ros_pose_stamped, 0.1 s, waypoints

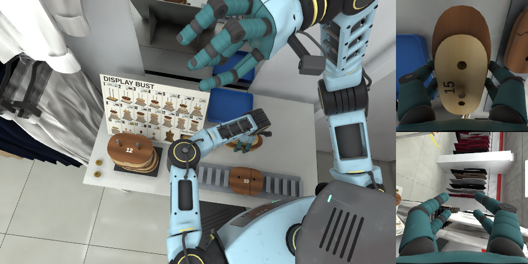R 365 139 767, -12 96 -25, -2 25 97, 44, tips 19 -30 131, 19 30 131, -19 30 131, -19 -30 131. L 384 -135 96, 1 -1 -100, -88 48 -1, 87, tips 19 51 131, 19 -52 131, -19 -52 132, -19 51 132. Base. Camera 203 226 1006, 28 -20 -94, -35 -93 9
right_pose: {position: {x: 0.3654, y: 0.1391, z: 0.7668}, orientation: {x: 0.041, y: -0.790, z: -0.610, w: 0.041}}
right_gripper: {position: 0.0442}
right_thumb: {thumb_x: 0.0186, thumb_y: -0.0305, thumb_z: 0.1313}
right_index: {index_x: 0.0186, index_y: 0.0299, index_z: 0.1312}
right_middle: {middle_x: -0.0186, middle_y: 0.0298, middle_z: 0.1308}
right_ring: {ring_x: -0.0186, ring_y: -0.0299, ring_z: 0.1309}
left_pose: {position: {x: 0.3836, y: -0.1355, z: 0.0962}, orientation: {x: -0.511, y: 0.859, z: -0.005, w: 0.003}}
left_gripper: {position: 0.0867}
left_thumb: {thumb_x: 0.0187, thumb_y: 0.0507, thumb_z: 0.1313}
left_index: {index_x: 0.0186, index_y: -0.0522, index_z: 0.1315}
left_middle: {middle_x: -0.0186, middle_y: -0.0522, middle_z: 0.1318}
left_ring: {ring_x: -0.0186, ring_y: 0.0507, ring_z: 0.1319}
base: {forward: 0.0000, left: 0.0000, turn_left: 0.000}

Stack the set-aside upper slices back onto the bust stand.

right_pose: {position: {x: 0.3652, y: 0.1390, z: 0.7668}, orientation: {x: 0.044, y: -0.791, z: -0.608, w: 0.044}}
right_gripper: {position: 0.0450}
right_index: {index_x: 0.0186, index_y: 0.0304, index_z: 0.1312}
right_middle: {middle_x: -0.0186, middle_y: 0.0303, middle_z: 0.1308}
right_ring: {ring_x: -0.0186, ring_y: -0.0305, ring_z: 0.1307}
left_pose: {position: {x: 0.3920, y: -0.1167, z: 0.1579}, orientation: {x: -0.510, y: 0.860, z: 0.000, w: 0.001}}
left_gripper: {position: 0.0717}
left_thumb: {thumb_x: 0.0186, thumb_y: 0.0310, thumb_z: 0.1315}
left_index: {index_x: 0.0186, index_y: -0.0203, index_z: 0.1304}
left_middle: {middle_x: -0.0186, middle_y: -0.0202, middle_z: 0.1307}
left_ring: {ring_x: -0.0186, ring_y: 0.0195, ring_z: 0.1307}
base: {forward: -0.0002, left: -0.0001, turn_left: 0.000}
